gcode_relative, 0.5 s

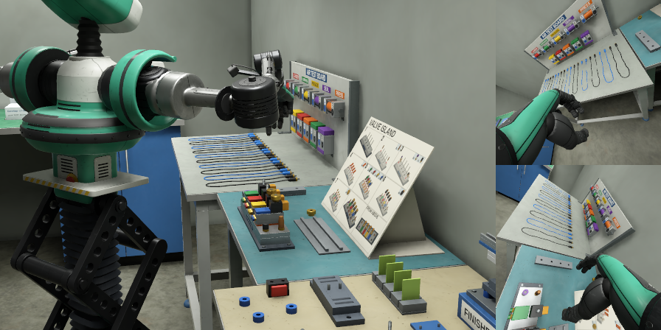R 400 -305 253, 1 -1 -100, 94 35 0, 82, tips 15 -2 124, 24 95 126, 7 95 125, -10 40 66, -21 39 59. L 405 304 254, 1 1 -100, -94 35 0, 30, tips 15 -25 124, 24 -69 125, 6 -70 125, -10 -41 66, -21 -39 59. Base. Camera -1012 -1266 582, 78 58 -25, 59 -80 -2

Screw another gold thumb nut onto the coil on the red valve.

T1 G91 G1 X0.0 Y0.0 Z0.0 A0.0 B0.0 C0.0 S82.8
T2 G91 G1 X0.0 Y0.0 Z0.0 A0.0 B0.0 C0.0 S30.2
M100 (base) 34.6 67.0 12.5
